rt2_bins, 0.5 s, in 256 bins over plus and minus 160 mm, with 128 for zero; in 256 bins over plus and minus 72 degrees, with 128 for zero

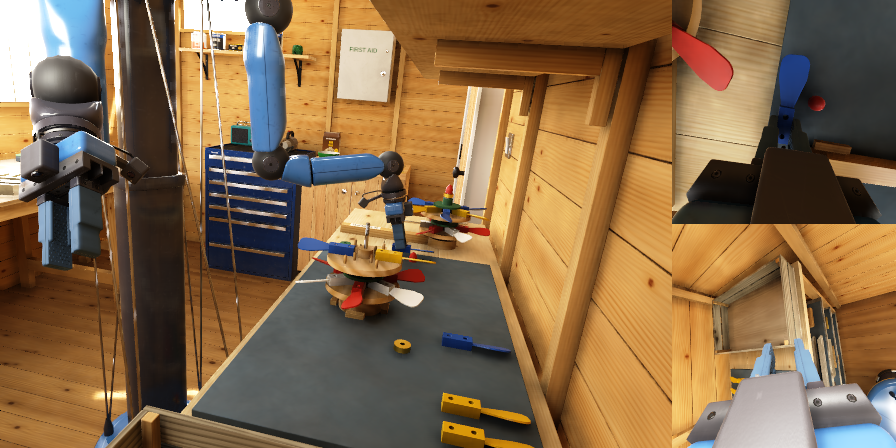R 506 -371 254, 64 -23 -73, -73 -48 -49, 30. L 341 504 48, 21 12 -97, 52 -86 0, 19. Base. Camera 1003 -512 432, -64 72 -27, 73 68 8

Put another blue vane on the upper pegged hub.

0 128 128 128 128 128 128 174 167 77 176 130 126 107 255 128 128 128
